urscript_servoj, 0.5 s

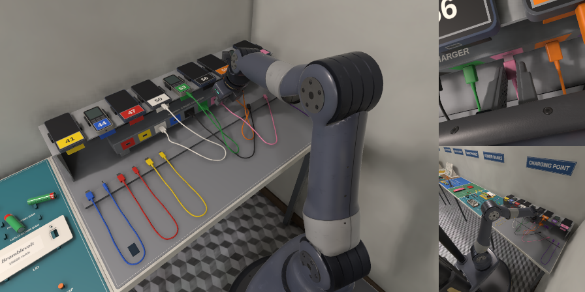R joints 20 28 77 13 46 -25, 608 -164 57, 52 -1 -86, -3 -100 0, 15. Torso joints 324. Base. Camera 59 309 597, 52 -44 -73, -66 -75 -2
servoj([0.3574, 0.4868, 1.3431, 0.2337, 0.8064, -0.4411])
rq_move(220)
set_torso([0.324])
set_base([0.000, 0.000, 0.0000])

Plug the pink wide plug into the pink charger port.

servoj([0.3464, 0.5231, 1.2970, 0.2239, 0.8117, -0.4245])
rq_move(255)
set_base([0.000, 0.000, -0.0002])
